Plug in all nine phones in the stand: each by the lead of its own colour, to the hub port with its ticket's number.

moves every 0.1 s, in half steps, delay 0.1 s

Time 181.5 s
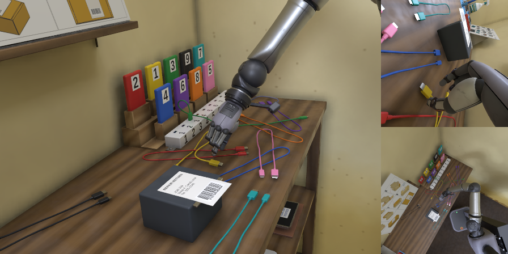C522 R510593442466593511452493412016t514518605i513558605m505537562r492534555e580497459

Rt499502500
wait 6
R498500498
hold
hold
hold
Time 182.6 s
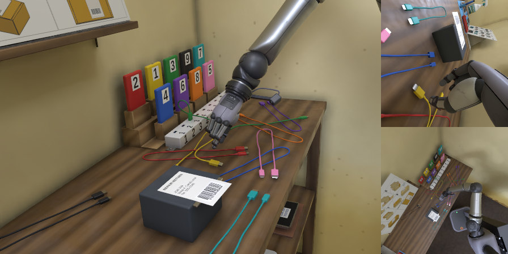C522 R510590442466593511452493412013t513521605i513558605m505537562r492534555e582494458

R486498503502516500500t500503500i500498500
R473498511504530502500t501508498i501493498m500500499r500500499
R461498516506544504500t500503499i500498499m499500500r500499500
R461498520506548504500t501508498i501493498m500500499r500500499
R463498522506550504500t499499501i499501501m500500501r500500501
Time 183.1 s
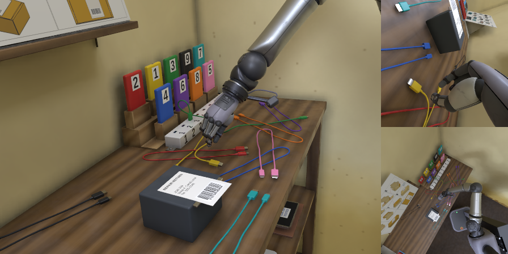C522 R506590444467593518439494421006t513526604i513554604m505537562r492534555e582495458

R465498526506548504500t500505499i500495499m500500499r500500499
R468498528506548504500t499494501i499504501m500500501r500500501
R470496528506550502500
R476498529506550502500e504532502
R480496529506550502500e506530502
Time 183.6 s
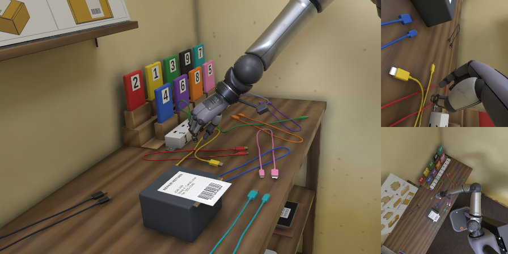C522 R499590450474591532415495447009t512524604i513555605m505537562r492534555e583499459

R484498531506548502500e504530502
R488496531506548500500e498526502
R492496530506550500500e492524502
R494496530508550500500e486518501
R498496528508550500500
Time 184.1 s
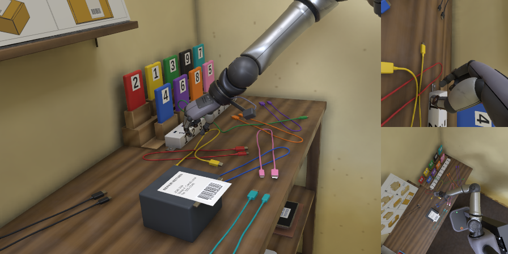C522 R497589457487589543402495479011t512523604i513556605m505537563r492534556e583505459

R500494528508548500500
R498492528506548498500
R494492532506550498500
R492494532506550498500
R494496530508550496500
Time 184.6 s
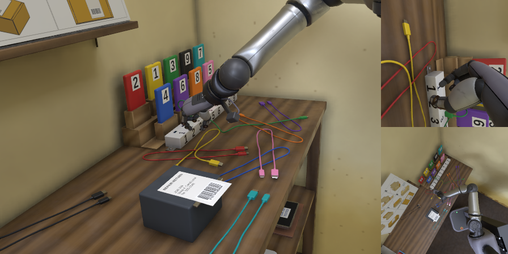C522 R497588464503587548401496514011t512523604i513556605m505537563r492534556e579507459

R499496526506548496500
R501496524506548496500
R505496520506550496500
R505496518506550496500
R507496512506550496500
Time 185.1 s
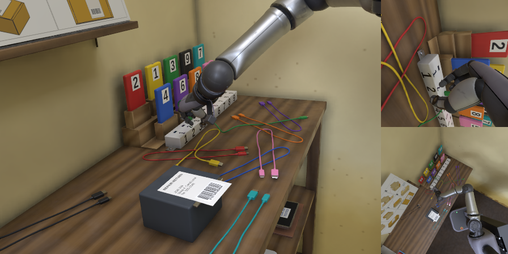C522 R497588470522585548412497547011t512523604i513556605m505537563r492534556e570509458

R510496509504548496500
R512498505504548494500
R514498501504550494500
R514498497504550494500
R514498493504550494500
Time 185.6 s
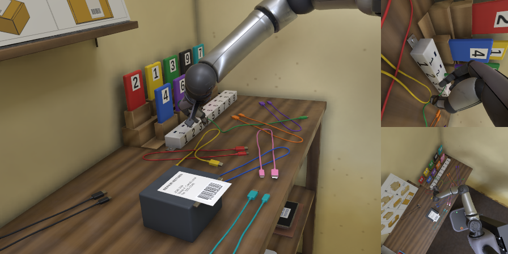C522 R500587471540583539433498574011t512523604i513556605m505537563r492534556e560510456

R515498487502550494500
R515498483502550494500
R513498477502548494500
R513498475502548492500
R512500469500548492500
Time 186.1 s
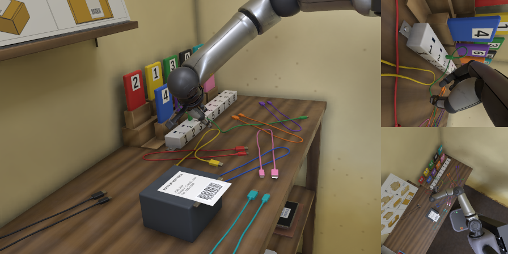C522 R503587468554580524462498593011t512523604i513556605m505537563r492534556e551510452

R512500465500550492500
R508502460500550494500
R506504456500550494500
R505506452500550494500
R503508448498550494500
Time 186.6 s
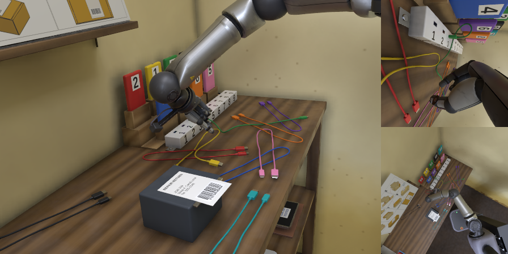C522 R505588460563578503497499600011t512523604i513556605m505537563r492534556e542511447

R501510444498550494500
R499514440498548494500
R497518438496548494500
R497524440496544494500
R498538456498532496500
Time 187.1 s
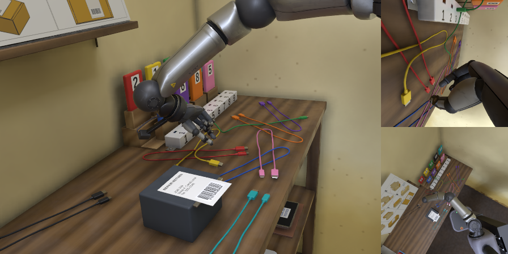C522 R505591448563575480531500595011t512523604i513556605m505537563r492534556e533514440

R499548476
R501540490500506500500
hold
hold
hold
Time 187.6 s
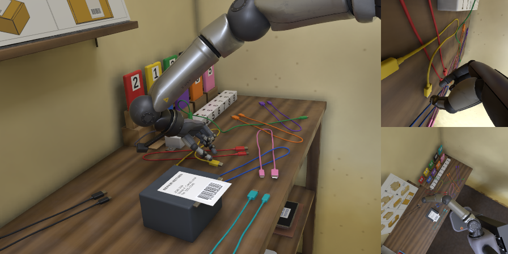C522 R505598443562573472541500591011t512523604i513556605m505537563r492534556e528519434

hold
R500510498
R500520498500498502500
R500526498
R502522498
R502516498500500500500
